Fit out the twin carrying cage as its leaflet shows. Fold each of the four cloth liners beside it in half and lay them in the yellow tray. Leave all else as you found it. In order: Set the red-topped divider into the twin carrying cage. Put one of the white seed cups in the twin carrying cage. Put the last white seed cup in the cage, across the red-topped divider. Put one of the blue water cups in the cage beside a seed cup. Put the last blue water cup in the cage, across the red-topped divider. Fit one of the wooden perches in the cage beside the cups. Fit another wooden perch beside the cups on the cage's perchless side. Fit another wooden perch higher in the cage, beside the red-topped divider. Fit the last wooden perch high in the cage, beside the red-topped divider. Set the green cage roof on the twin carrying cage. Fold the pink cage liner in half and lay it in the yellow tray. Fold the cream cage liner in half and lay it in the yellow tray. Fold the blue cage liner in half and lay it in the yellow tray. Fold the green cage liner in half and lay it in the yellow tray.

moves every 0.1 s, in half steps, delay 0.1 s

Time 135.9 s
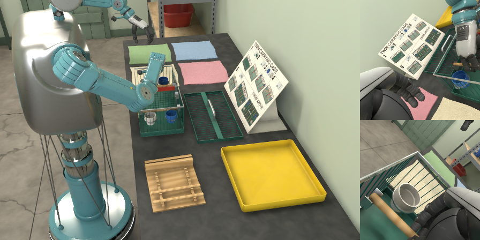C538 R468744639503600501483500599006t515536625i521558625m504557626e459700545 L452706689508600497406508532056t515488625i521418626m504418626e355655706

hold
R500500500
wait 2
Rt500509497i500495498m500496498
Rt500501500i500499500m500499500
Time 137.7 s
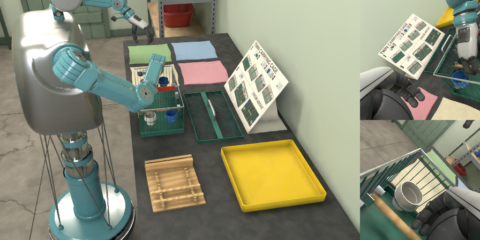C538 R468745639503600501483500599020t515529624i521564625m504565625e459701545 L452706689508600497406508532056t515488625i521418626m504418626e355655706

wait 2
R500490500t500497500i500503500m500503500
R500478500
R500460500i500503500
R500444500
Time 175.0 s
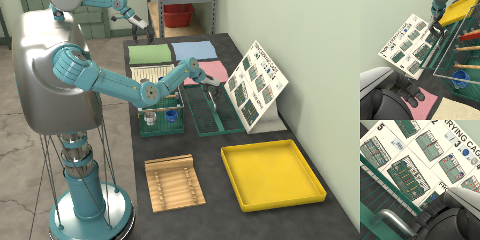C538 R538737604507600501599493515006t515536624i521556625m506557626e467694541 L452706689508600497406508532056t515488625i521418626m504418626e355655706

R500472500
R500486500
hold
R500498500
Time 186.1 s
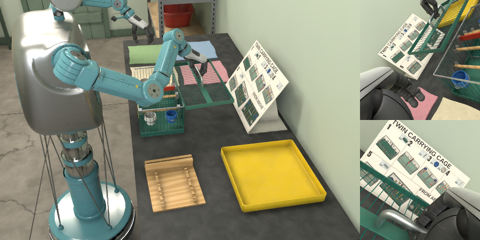C538 R518708605502600507600498501000t515544622i521550625m504545624e469691538 L452706689508600497406508532056t515488625i521418626m504418626e355655706

R444498514e506494494
R443498513e506494497
R443498513e506492500
R443498513e506490503
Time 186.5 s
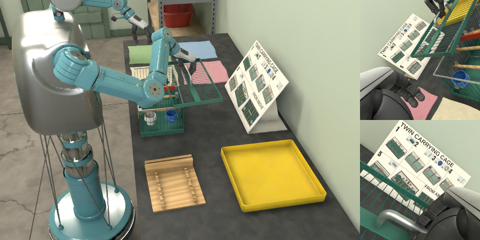C538 R506708608502600507600497501000t515544622i521550625m504545624e471690538 L452706689508600497406508532056t515488625i521418626m504418626e355655706

R444498514e506488506
R443500516e504488507
R442500514e504486510
R442498514e504486513
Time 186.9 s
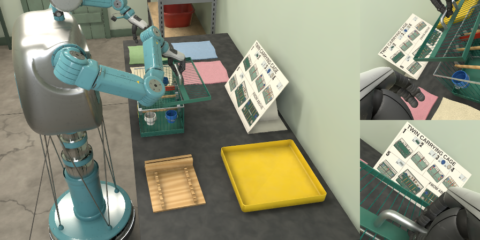C538 R494708611503600507600497501000t515544622i521550625m504545624e471687539 L452706689508600497406508532056t515488625i521418626m504418626e355655706

R443498513e504484516
R444498514e509472516
R443498516e517456517
R444500514e516450520
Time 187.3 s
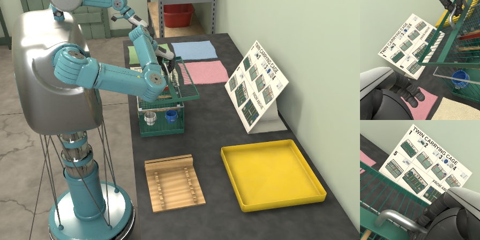C538 R482708614502600507600497501000t515544622i521550625m504545624e473682542 L452706689508600497406508532056t515488625i521418626m504418626e355655706

R450506511e509462519
R459514509e502478517
R473520506t504528485e501486510
R486524502e503486503
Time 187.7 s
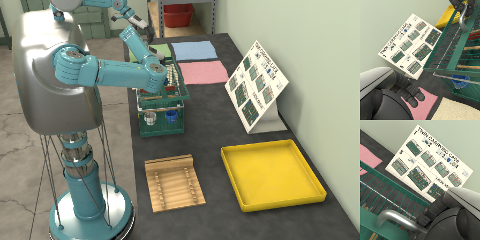C538 R474711616502600507600498501000t515544622i521550625m504545624e474677545 L452706689508600497406508532056t515488625i521418626m504418626e355655706

R496524501e504488499
R500520500e504492499
R500510500e501496499
Re501498499
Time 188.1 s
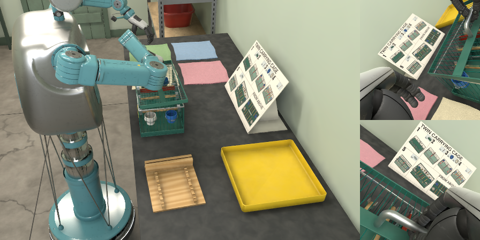C538 R473715616502600507600498501000t514544622i521550625m504545624e475674545 L452706689508600497406508532056t515488625i521418626m504418626e355655706

hold
hold
hold
R500500500i498478488
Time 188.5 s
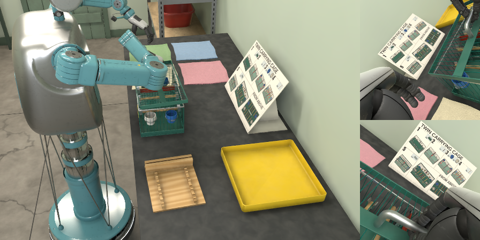C538 R473715616502600507600498501000t514544622i521550625m504545624e475674545 L452706689508600497406508532056t515488625i521418626m504418626e355655706

Re503488500
R501502499500502503500e506482500
R501502499500504503500e506484500
R500504497500504503500e504488499
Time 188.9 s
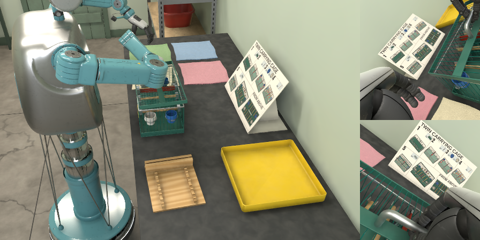C538 R473716616501600507600499500000t514544622i521550625m504545624e476672545 L452706689508600497406508532056t515488625i521418626m504418626e355655706

R500504497501504501500e504488499
R500504497503504503500e504488499
R500504500e503488500
R500502500500502503500e503486500
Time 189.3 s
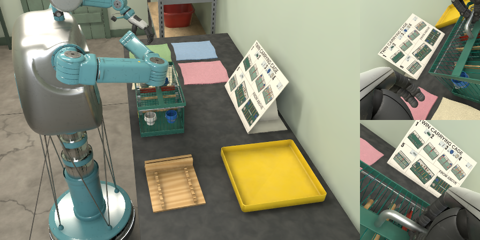C538 R473717615499600508600501498000t514544622i521550625m504545624e477669545 L452706689508600497406509532056t515488625i521418626m504418626e355655706

Re501486504
hold
hold
hold
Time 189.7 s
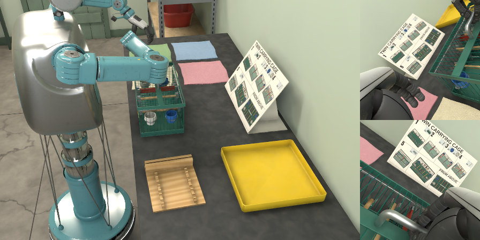C538 R473717615499600508600502497000t514544622i521550625m504545624e477668545 L452706689508600497406508532056t515488625i521418626m504418626e355655706

R500500500
R500502500503500500500
R500504500
R499504499
R499504499
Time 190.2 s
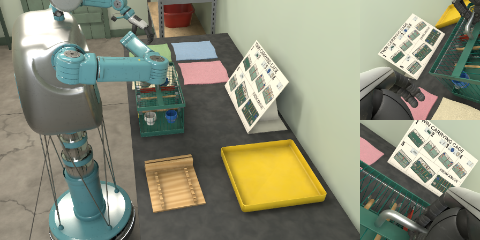C538 R473718615499600509600502497000t514544622i521550625m504545624e477668545 L452706689508600497406508532056t515488625i521418626m504418626e355655706

R500506500
R500506500
R500506500
R500506500
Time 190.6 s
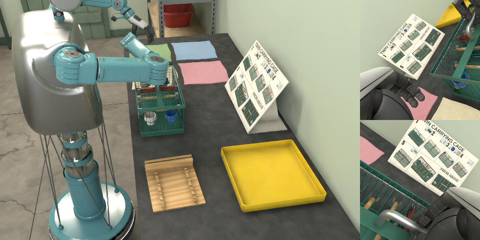C538 R473719615499600509600502497000t514544622i521550625m504545624e477669545 L452706689508600497406508532056t515488625i521418626m504418626e355655706

R500506500
R500506500
hold
hold
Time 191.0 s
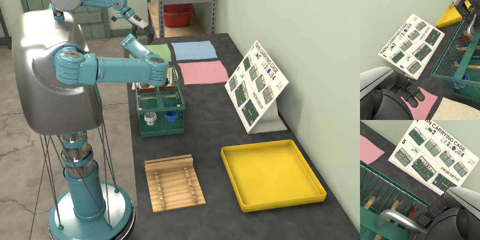C538 R473721615499600509600502497000t514544622i521550625m504545624e477670545 L452706689508600497406508532056t515488625i521418626m504418626e355655706

hold
R500502500t502515494i499488495m500496498
Rt499500500i500499500m500499500
Rt500499500i500501500m500501500
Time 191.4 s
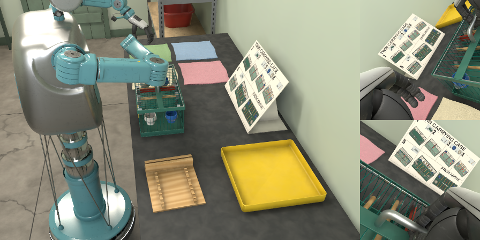C538 R473721615499600509600502497000t514543623i520551625m504546624e477670545 L452706689508600497406508532056t515488625i521418626m504418626e355655706

Rt500499500i500501500m500502500
Rt500499499i500501499m500503499
Rt499498500i500502500m500503500
Rt500490501i500510500m500512501
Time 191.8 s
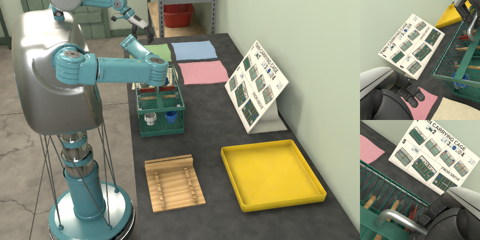C538 R473721615499600509600502497000t515542622i520553625m504547624e477670545 L452706689508600497406508532056t515488625i521418626m504418626e355655706

Rt500483502i500514501m500516502
Rt500479502i500518500m500518501
Rt500479501i500518500m500518500
Rt500483500i500515499m500519500
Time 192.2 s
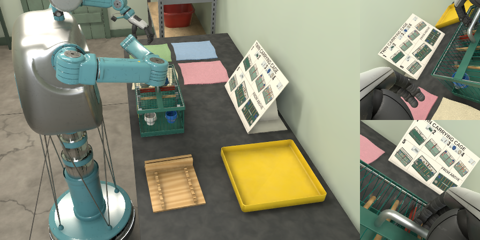C538 R473721615499600509600502497035t515520625i521573626m504568625e477670545 L452706689508600497406508532056t515488625i521418626m504418626e355655706

Rt500491500m500514500
hold
hold
hold
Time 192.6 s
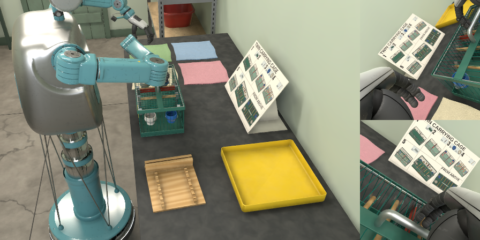C538 R473721615499600509600502497056t515511625i521582625m504582625e477670545 L452706689508600497406508532056t515488625i521418626m504418626e355655706

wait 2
R500492500 L507500496500498500500
R500480500 L516500491500496500500
R500464500e508464503 L533500482500492500500
R500452500e510444504 L547500474500486500500
R500444500e510438502 L562500466500482500500
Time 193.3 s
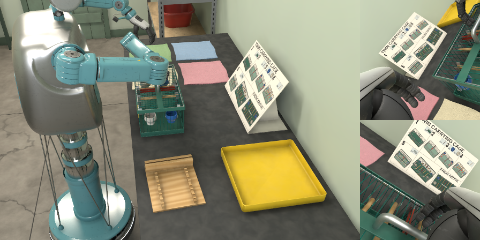C538 R473716615499600509600502497056t515511625i521582625m504582625e478664545 L457706686508600498404508528056t515488625i521418626m504418626e361658707

R507444499500498500500e509438497 L572500459501480499500
R533458488500492497500e512450478 L579500455500478497500
R561472478497484494500 L582500453500476497500
R581486470497480494500 L582500453500476500500
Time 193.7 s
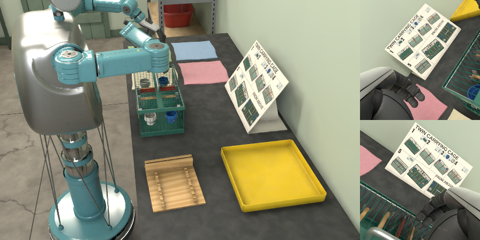C538 R475707615500600509600501499056t515511625i521582625m504582625e480655544 L470706679509600499402509516056t515488625i521418626m504418626e374662706

R590494467496478493500 L582500453500476500500
R593498467496478493500 L582500455500476497500
R593500467496476493500 L582500455500478497500
R594500466496476493500 L580500454501478499500
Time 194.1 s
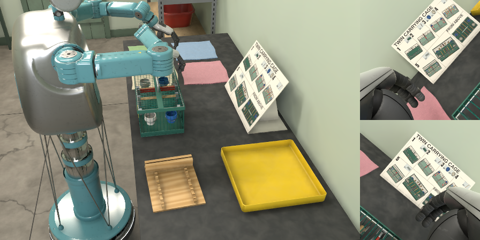C538 R496705607503600506598496517056t515511625i521582625m504582625e484652526 L490706668509600500401509496056t515488625i521418626m504418626e398669699

R594500466497478491500 L580500454501476499500
R594502468497478491500 L580500454500476497500
R593508473497480494500 L579504455500478497500e581498437
R591522485497484494500 L573518452500484500500
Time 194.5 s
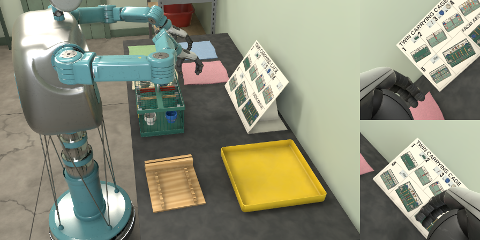C538 R513705601507600505595492531056t515511625i521582625m504582625e484652518 L505706660510600502402510482056t515488625i521418626m504418626e412670690

R586536498499490496500 L563532454500490500500
R572544512 L549540459
R558540517 L535540467
R536530515 L522530477
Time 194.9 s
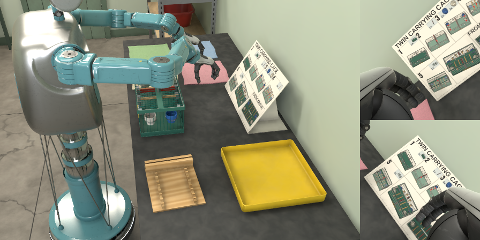C538 R531711600509600504592490539056t515511625i521582625m504582625e484656518 L518712651509600503404510473056t515488625i521418626m504418626e425671677

R521520510 L512518486
R508510506 L506508494
hold
R500500500
